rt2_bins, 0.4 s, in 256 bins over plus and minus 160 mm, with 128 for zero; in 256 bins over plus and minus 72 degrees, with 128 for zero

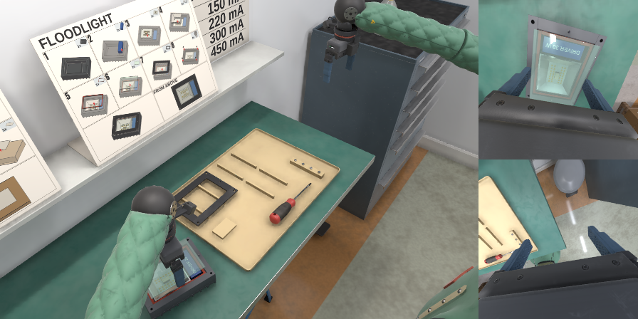R 759 -409 235, 0 0 -100, 0 -100 0, 110. L 635 366 75, -1 0 -100, -99 13 1, 101. Camera 150 557 863, 56 -48 -68, -67 -75 -2

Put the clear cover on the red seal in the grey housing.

0 128 128 128 128 128 128 0 127 128 119 128 128 128 29
